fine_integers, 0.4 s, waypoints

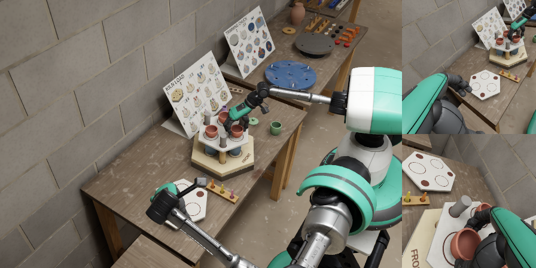R 539 -190 200, 0 1 -100, 70 71 0, 50, tips 15 13 124, 24 77 125, 6 78 126, -10 43 56, -22 42 51. L 373 419 454, -19 -29 -94, -87 50 2, 72, tips 15 -3 124, 24 -90 125, 6 -90 125, -10 -40 66, -21 -39 60. Base. Camera -33 894 1322, 42 -59 -68, -82 -57 -1
53942,-18955,20041,-11887,-29028,-54,4953,1540,1298,12418,2393,7703,12541,644,7799,12556,-973,4260,5598,-2211,4186,5082,37306,41884,45352,14152,-24383,2297,7190,1489,-318,12437,2399,-9011,12539,614,-9006,12522,-956,-4013,6646,-2101,-3874,5987,0,0,0

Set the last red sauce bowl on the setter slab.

53973,-18951,19214,-11891,-29041,-57,4310,1539,1441,12417,2399,7652,12540,637,7745,12552,-981,4276,5585,-2181,4188,5073,37286,41882,45390,14152,-24385,2294,7219,1494,-325,12438,2399,-8938,12550,613,-8934,12537,-960,-4038,6597,-2079,-3866,5990,7,-4,1
